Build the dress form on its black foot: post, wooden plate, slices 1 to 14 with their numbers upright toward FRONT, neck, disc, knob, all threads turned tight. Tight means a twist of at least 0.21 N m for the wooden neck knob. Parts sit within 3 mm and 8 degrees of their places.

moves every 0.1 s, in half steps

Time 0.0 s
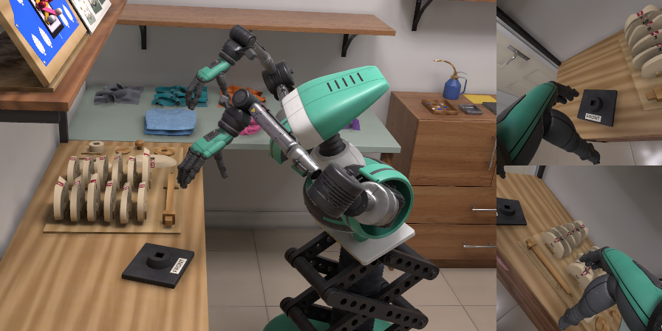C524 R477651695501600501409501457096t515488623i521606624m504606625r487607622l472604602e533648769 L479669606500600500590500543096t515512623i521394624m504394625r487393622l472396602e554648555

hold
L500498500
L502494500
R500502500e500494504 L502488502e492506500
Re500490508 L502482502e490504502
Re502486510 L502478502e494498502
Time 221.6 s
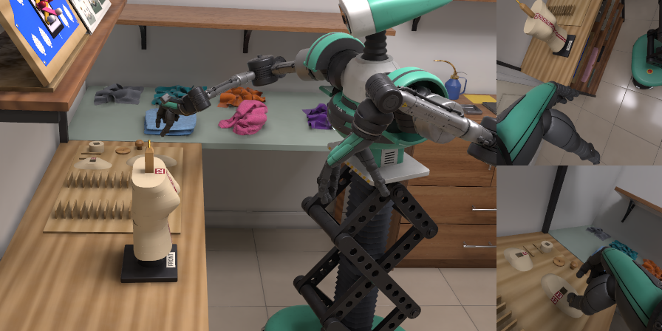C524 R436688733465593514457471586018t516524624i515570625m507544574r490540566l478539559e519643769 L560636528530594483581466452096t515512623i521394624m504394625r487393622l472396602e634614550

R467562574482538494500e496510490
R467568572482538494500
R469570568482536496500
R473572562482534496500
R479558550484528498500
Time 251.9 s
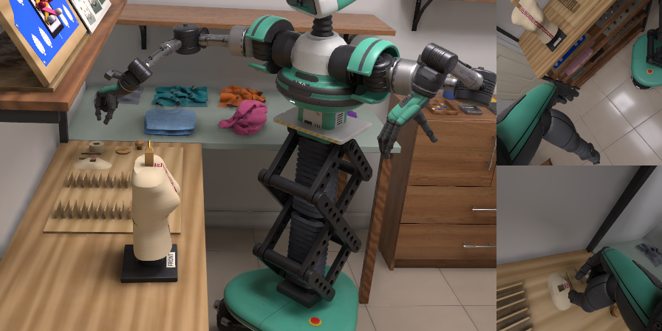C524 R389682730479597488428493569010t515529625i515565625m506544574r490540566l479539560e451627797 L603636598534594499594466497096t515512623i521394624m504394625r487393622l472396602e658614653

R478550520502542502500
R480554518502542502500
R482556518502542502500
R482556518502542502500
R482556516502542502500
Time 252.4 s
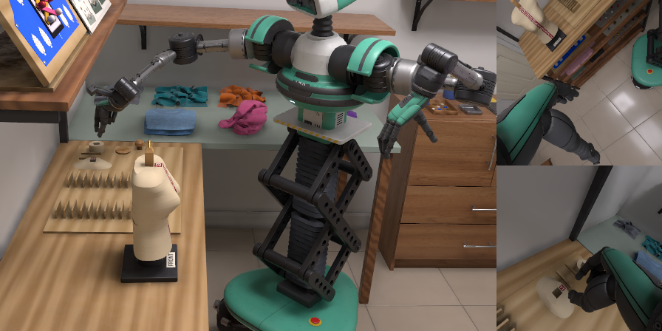C524 R384695736475597498457491590010t515529625i515565625m506544574r490540566l479539560e449633785 L603636598534594499594466497096t515512623i521394624m504394625r487393622l472396602e658614653

R482556514500542502500
R482556516502542502500
R482552516502540502500e505524434
R486542512502532502500
R490528508500522502500
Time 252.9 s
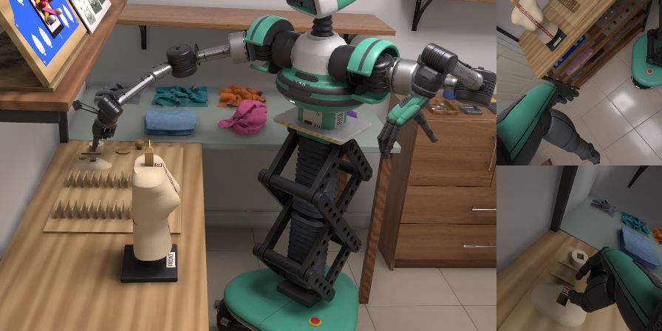C524 R379708740474596508490489599010t515529625i515565625m506544574r490540566l479539560e449639770 L603636598534594499594466497096t515512623i521394624m504394625r487393622l472396602e658614653

R496516506500512502500
hold
hold
hold
hold
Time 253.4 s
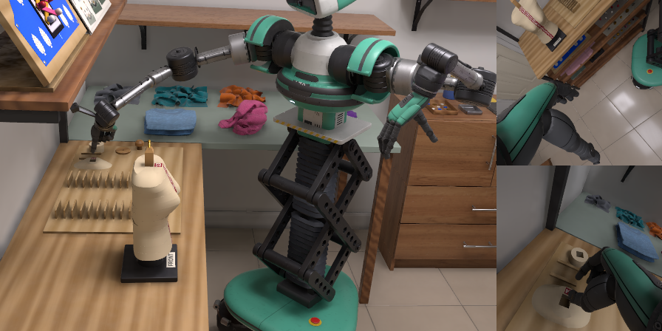C524 R379710741473596510495489599010t515529625i515565625m506544574r490540566l479539560e450641767 L603636598534594499594466497096t515512623i521394624m504394625r487393622l472396602e658614653

R498520500
R496540500
R498550500
R498542500
R500526500
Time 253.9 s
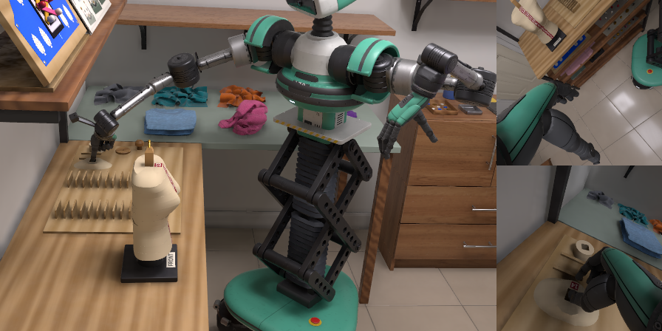C524 R378719741473596510495489599010t515529625i515565625m506544574r490540566l479539560e452645762 L603636598534594499594466497096t515512623i521394624m504394625r487393622l472396602e658614653

hold
hold
Rt500503500i500499501
Rt500506500i500497501
Ri500496500
Rt499506500i500493500
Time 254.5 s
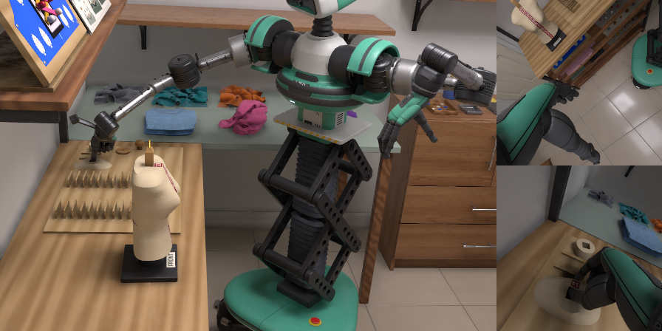C524 R378720741473596510495489599006t515533625i515563626m506544574r490540566l479539560e452645762 L603636598534594499594466497096t515512623i521394624m504394625r487393622l472396602e658614653

Rt500503499i501495499
Rt501509497i502490497m500500498r500500498l500500498
Rt501514494i502485494m500500497r500500497l501500497
Rt501516494m500500497
Rt501516495i502485495m500500497r500500497l501501497
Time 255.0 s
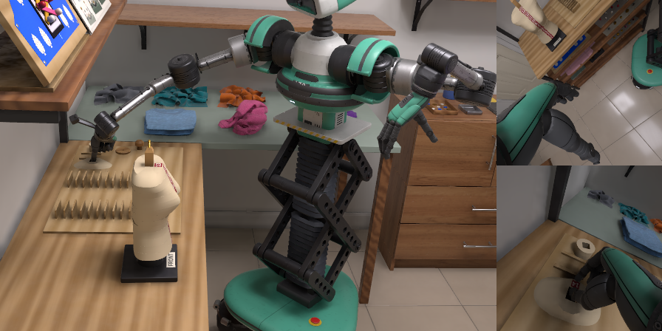C524 R378720741473596510495489599004t515533624i515561625m506544572r490540564l479539557e452645762 L603636598534594499594466497096t515512623i521394624m504394625r487393622l472396602e658614653

Rm500500497r500500497
Rm500500497l501500498
Rm500500497r500500497l500500498
hold
Rt502515495m500500497r500501497l500500498
R500496500
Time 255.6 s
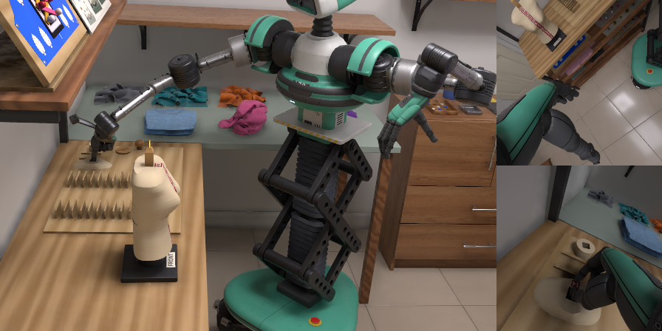C524 R378720741473596510495489599004t515534624i515561626m506544567r490540559l479540553e452645762 L603636598534594499594466497096t515512623i521394624m504394625r487393622l472396602e658614653

R500492500m500500497r500501498l500501498
R500484502
R500480502m500501498r499501499
R502468500500494500500
R506452494500486500500m500501499r499501499l500501499
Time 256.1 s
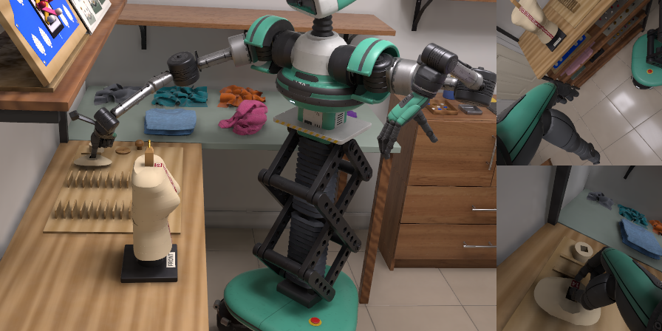C524 R378716741473596509494489599004t515534624i515561626m507545564r490541557l478541551e451644765 L603636598534594499594466497096t515512623i521394624m504394625r487393622l472396602e658614653

R510444492500478500500
R514452488500470500500e489468558
R516468486500462500500e493472556
R518482484500458500500
R520488484500458500500
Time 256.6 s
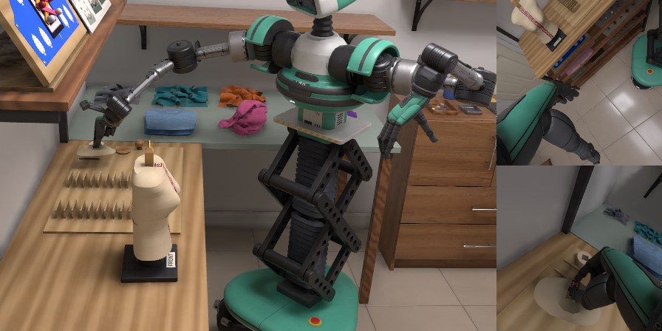C524 R381706737472596502468489594004t515534624i515561626m507545563r490542556l478542551e449637779 L603636598534594499594466497096t515512623i521394624m504394625r487393622l472396602e658614653

R520494484500460500500
R520496482500460500500
R518496482500458500500
R518496482500458500500
R518496484500458500500
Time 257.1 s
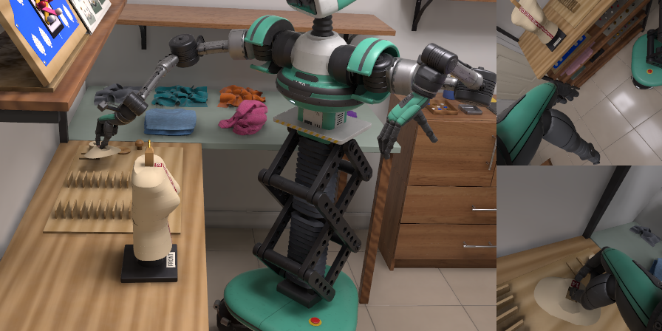C524 R386705732473596492437488577004t515534624i515561626m507545563r490542556l478542551e450634789 L603636598534594499594466497096t515512623i521394624m504394625r487393622l472396602e658614653

R518496484500458500500
R518496486500458500500
R518496484500458500500
R518496484500458500500
R516496482498460500500
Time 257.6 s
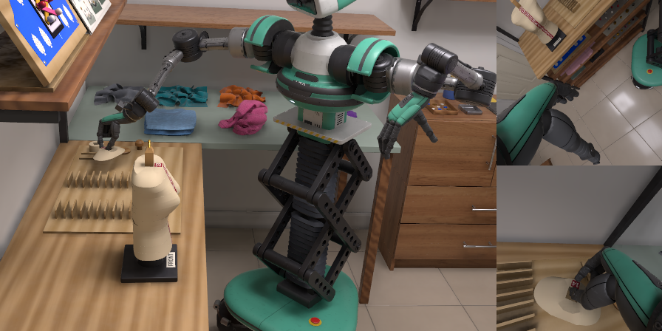C524 R391704728478596483414488549004t515534624i515561626m507545563r490542556l478542551e452632798 L603636598534594499594466497096t515512623i521394624m504394625r487393622l472396602e658614653

R518496482498460500500
R518496482500458500500
R518496484500458500500
R516496484500458500500
R516498482498458500500
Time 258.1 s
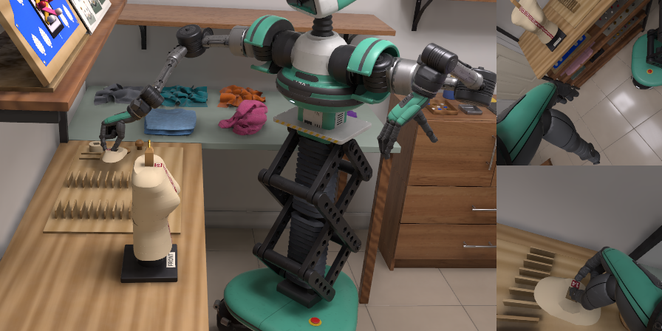C524 R395703723485596476402489516004t515534624i515561626m507545563r490542556l478542551e454629805 L603636598534594499594466497096t515512623i521394624m504394625r487393622l472396602e658614653

R516498484498458500500
R518500482500458500500
R518498484500460502500
R516498482500460500500
R516500482500458500500
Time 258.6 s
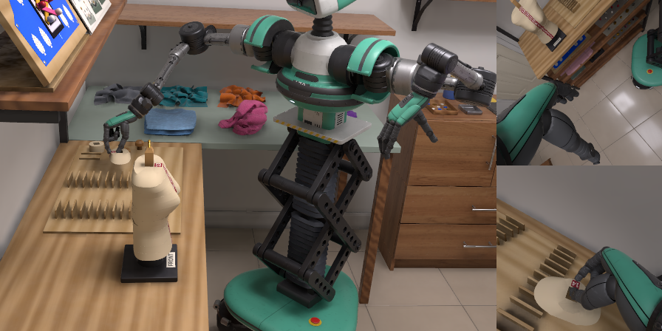C524 R400703718494596473403489480004t515534624i515561626m507545563r490542556l478542551e457628810 L603636598534594499594466497096t515512623i521394624m504394625r487393622l472396602e658614653

R516500482500458500500
R516500482498458500500
R516500482498460500500
R516502482500458500500
R518504482500458500500
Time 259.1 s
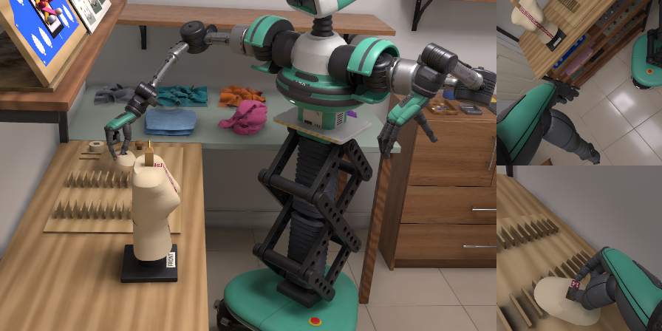C524 R404704714505596472416489447004t515534624i515561626m507545563r490542556l478542551e457627810 L603636598534594499594466497096t515512623i521394624m504394625r487393622l472396602e658614653

R516502482500458500500
R516502480500458500500e492496486
R516500480500458500500e488498478
R516500480500458502500
R518502480500458500500
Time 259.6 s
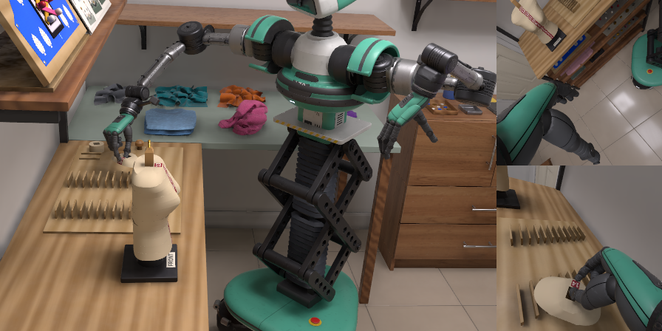C524 R408704709514596476440489421004t515534624i515561626m507545563r490542556l478542551e455627806 L603636598534594499594466497096t515512623i521394624m504394625r487393622l472396602e658614653

R518502480500458500500
R520502480500458500500
R520502480500458500500
R518504480500458500500
R518506480500458500500
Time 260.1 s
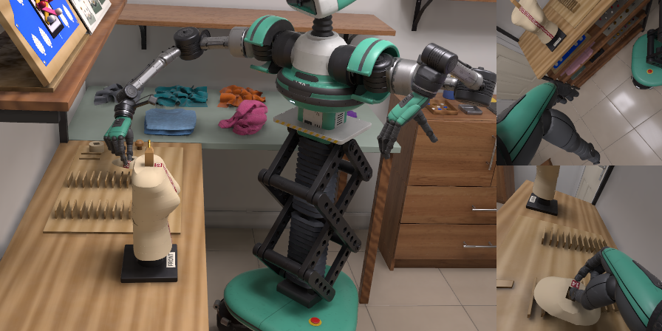C524 R413705704522596482471489405004t515534624i515561626m507545563r490542556l478542551e452631799 L603636598534594499594466497096t515512623i521394624m504394625r487393622l472396602e658614653

R516510482500460500500
R516514484500466500500
R512516486500472500500
R510516490500478500500
R506520492500484500500
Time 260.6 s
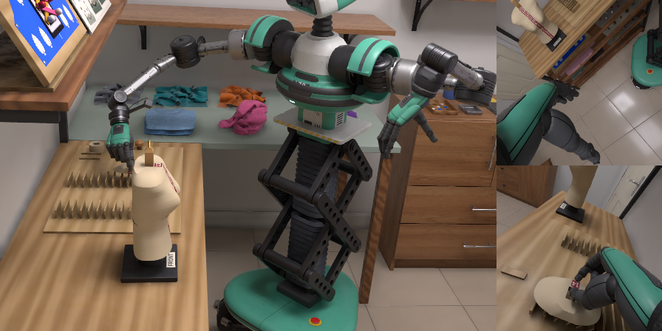C524 R417708700527596489498489401004t515534624i515561626m507545563r490542556l478542551e450636790 L603636598534594499594466497096t515512623i521394624m504394625r487393622l472396602e658614653

R504528494500488502500
R504528496500492502500
R502516498500496500500
Rt501508498i501492498
Rt500501500i500499500
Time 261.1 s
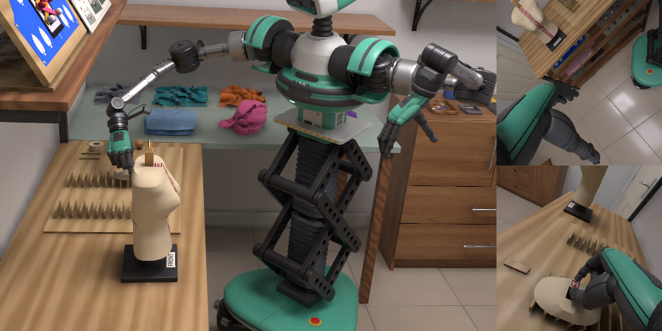C524 R417713699527596490505489401004t515534624i515561626m507545563r490542556l478542551e450639786 L603636598534594499594466497096t515512623i521394624m504394625r487393622l472396602e658614653

Rt500499500i500501500
Rt500498500i500501500
Rt500498500i500502500
Rt500498500i499502500
Rt500497500i499503500
Rm500498503r500500503l500499503
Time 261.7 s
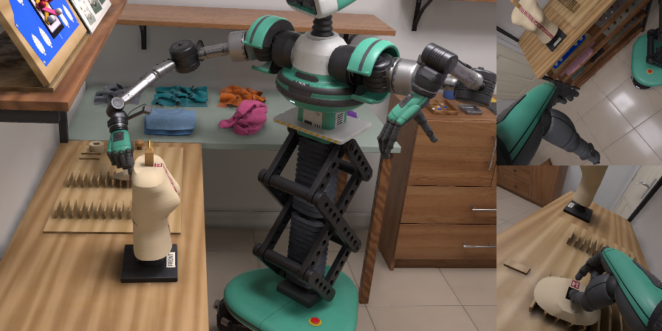C524 R417713699527596490505489401011t515529625i515565626m507545563r490542556l478542551e450639786 L603636598534594499594466497096t515512623i521394624m504394625r487393622l472396602e658614653

Ri500500499m500499504r500499504
Rm500499507r500498508l501498506
Rl501500504
Rm500500503l500500503
Rm500500502r500500502l500500502
Rm500500502
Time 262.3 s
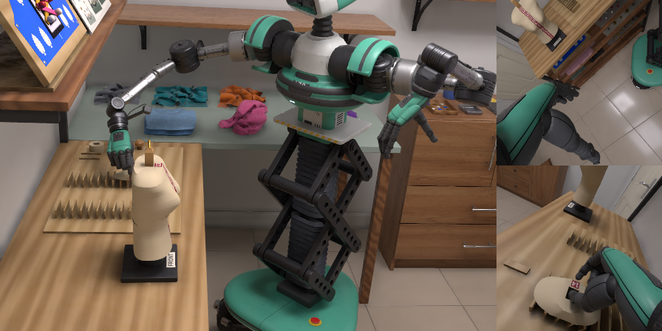C524 R417713699527596490505489401011t515528625i515565625m507543571r490540565l478540558e450639786 L603636598534594499594466497096t515512623i521394624m504394625r487393622l472396602e658614653

Rr500500501
Rm499500502l501500501
Rm499500502
R500496502
R500478502l500499501
R500456502500502500500m500500501e496474514
R500438504500510500500
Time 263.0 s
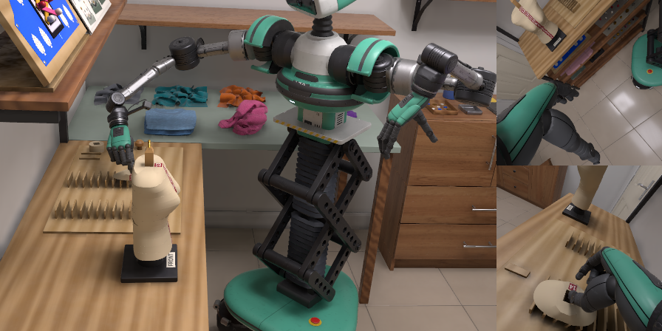C524 R417708700527596490504489401011t515528625i515565625m506543574r490540566l478539560e450637788 L603636598534594499594466497096t515512623i521394624m504394625r487393622l472396602e658614653

R504432508500520500500
R506438514502528500500
R506446516502534500500
R506454518502538500500
R506454516500540500500
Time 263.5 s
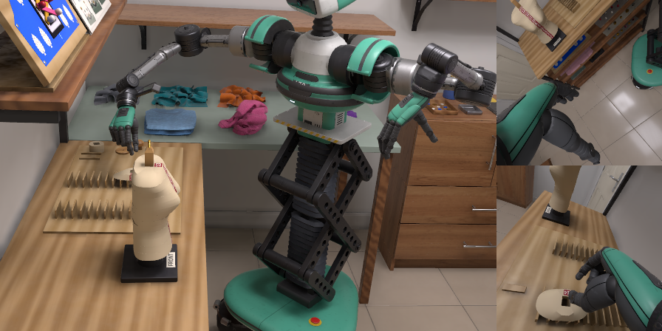C524 R418694703523596485477490403011t515528625i515565625m506543574r490540566l478539560e452628801 L603636598534594499594466497096t515512623i521394624m504394625r487393622l472396602e658614653

R508454516502538500500
R508454516502538498500
R508454514502538498500
R508454516500538498500
R508454514500538500500
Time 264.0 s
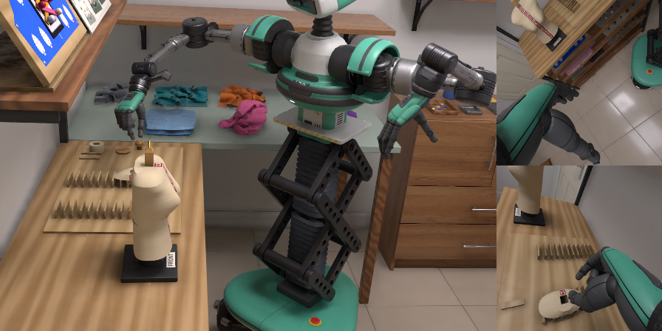C524 R420682706517596479447491416011t515528625i515565625m506543574r490540566l478539560e457623812 L603636598534594499594466497096t515512623i521394624m504394625r487393622l472396602e658614653

R508454516502538500500
R508456514502538500500
R506460514502536500500
R504468510502530500500
R502476508500520498500
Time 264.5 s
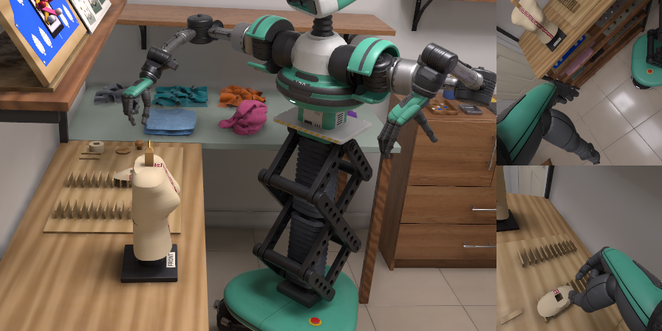C524 R422673709510597477425492435011t515528625i515565625m506543574r490540566l478539560e461621817 L603636598534594499594466497096t515512623i521394624m504394625r487393622l472396602e658614653

R502488504500510498500
hold
hold
R500500500500500500500
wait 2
B501503498
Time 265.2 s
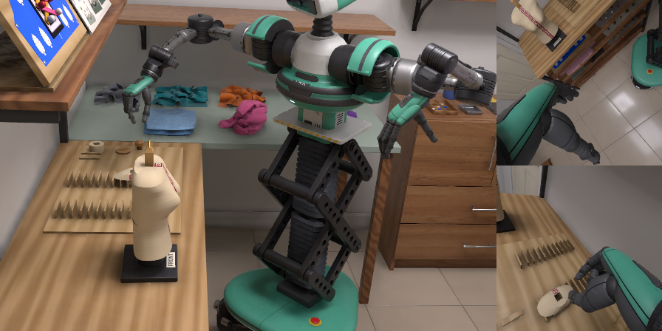C524 R422672710510597476423492437011t515528625i515565625m506543574r490540566l478539560e462621818 L603636598534594499594466497096t515512623i521394624m504394625r487393622l472396602e658614653

B506511492
R500498498 B513523484
B520536476
B525546469
B530554463
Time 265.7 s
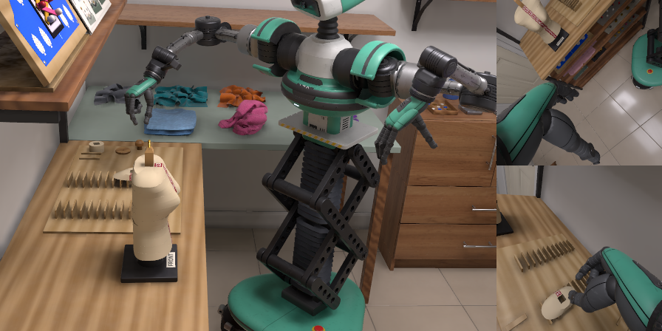C524 R424672706508597475419492442011t515528625i515565625m506543574r490540566l478539560e471621811 L599635583534594497594466492096t515512623i521394624m504394625r487393622l472396602e657614634

B532558460
B533559459
B532556461
B529550464
B524542470
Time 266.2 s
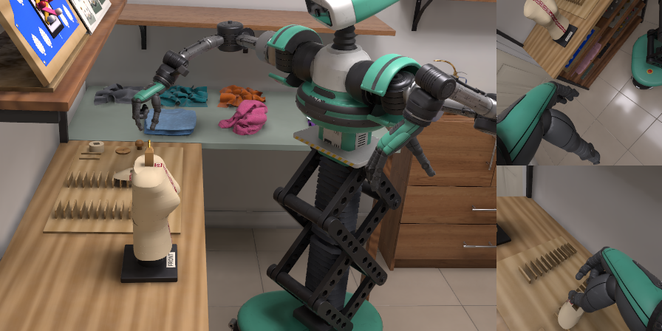C524 R430672693505597475412492453011t515528625i515565625m506543574r490540566l478539560e490621792 L587636548533594493592466479096t515512623i521394624m504394625r487393622l472396602e651614592

B518532477
B511521486
hold
hold
hold
